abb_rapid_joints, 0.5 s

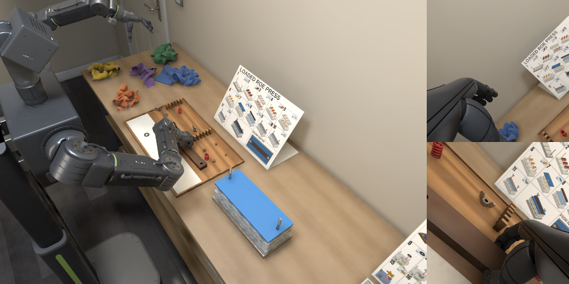R joints 50 7 -84 76 15 -69 77, 526 61 24, 0 1 -100, 100 4 0, 32, tips 13 19 104, 19 63 105, 6 63 105, -8 34 53, -18 33 47. L joints 138 79 -115 113 83 -64 32, 512 347 452, 20 -2 -98, -98 9 -20, 81, tips 13 10 103, 18 -89 104, 3 -90 105, -11 -90 102, -24 -88 86. Torso joints 860. Base. Camera 69 -852 1082, 39 58 -71, 83 -56 0
T_ROB_R: MoveAbsJ [49.9,6.7,-83.9,75.7,14.7,-69.4,77.5], vmax, fine, tool0;
T_ROB_R: g_MoveTo 31.8;
T_ROB_R: Set_thumb [12.8,18.9,104.2];
T_ROB_R: Set_index [19.2,63.2,105.1];
T_ROB_R: Set_middle [5.7,63.4,104.9];
T_ROB_R: Set_ring [-8.4,33.5,52.6];
T_ROB_R: Set_little [-17.6,33.1,47.4];
T_ROB_L: MoveAbsJ [137.6,78.6,-114.9,113.0,83.0,-64.0,31.5], vmax, fine, tool0;
T_ROB_L: g_MoveTo 80.6;
T_ROB_L: Set_thumb [12.6,10.3,103.3];
T_ROB_L: Set_index [17.7,-89.0,104.3];
T_ROB_L: Set_middle [3.3,-89.5,105.2];
T_ROB_L: Set_ring [-10.5,-90.1,102.1];
T_ROB_L: Set_little [-23.7,-87.9,85.7];
Set_torso [860.5];
Set_base [0.0,0.0,0.0];

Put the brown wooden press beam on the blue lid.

T_ROB_R: MoveAbsJ [56.3,18.0,-79.6,90.0,23.4,-75.0,71.9], vmax, fine, tool0;
T_ROB_R: g_MoveTo 16.9;
T_ROB_R: Set_thumb [16.8,57.5,86.2];
T_ROB_R: Set_index [17.7,40.2,98.2];
T_ROB_R: Set_middle [4.4,41.6,96.9];
T_ROB_R: Set_ring [-8.3,33.4,49.4];
T_ROB_R: Set_little [-17.6,33.1,44.6];
T_ROB_L: MoveAbsJ [137.6,78.5,-114.9,113.1,83.0,-64.1,31.6], vmax, fine, tool0;
Set_base [0.0,0.1,0.0];
